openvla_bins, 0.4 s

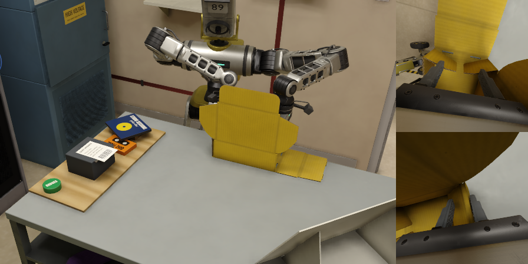R 79 20 1595, -14 99 3, -91 -15 39, 34. L 280 30 1551, 0 85 52, -41 48 -78, 74. Camera 933, 1 -84 -54

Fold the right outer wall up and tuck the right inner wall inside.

124 130 132 139 114 149 45 128 128 128 128 128 128 170
